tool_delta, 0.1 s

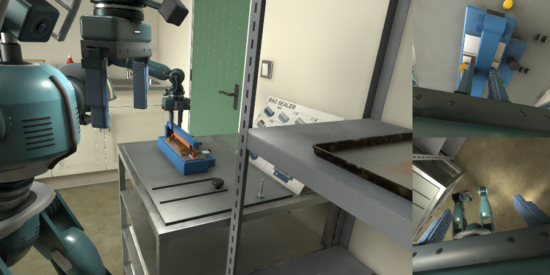R -116 98 409, 0 100 0, -21 0 -98, 110. L -113 343 1172, 0 100 -2, 90 1 43, 25. Base. Camera 481, 2 31 95, 100 -5 0

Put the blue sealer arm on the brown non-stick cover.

R500500500 L500500504500499500475
